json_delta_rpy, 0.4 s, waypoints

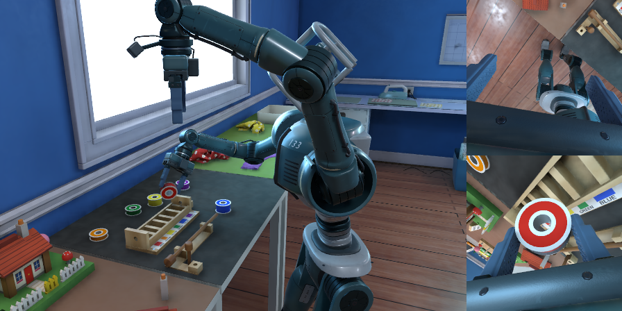R 510 -275 144, 35 52 -78, -76 -34 -56, 62. L 420 234 531, 0 0 -100, 0 -100 0, 110. Base. Camera 356 1055 694, -6 -95 -31, -100 7 -1

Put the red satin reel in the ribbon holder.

{"right": {"position": {"x": 47.8, "y": 87.6, "z": -5.2}, "rotation": {"roll": 10.9, "pitch": 25.0, "yaw": -24.5}, "grip": 0.52}, "left": {"position": {"x": -0.1, "y": -0.2, "z": 0.0}}, "base": {"forward": -0.2, "left": 0.0, "turn_left": 0.0}}
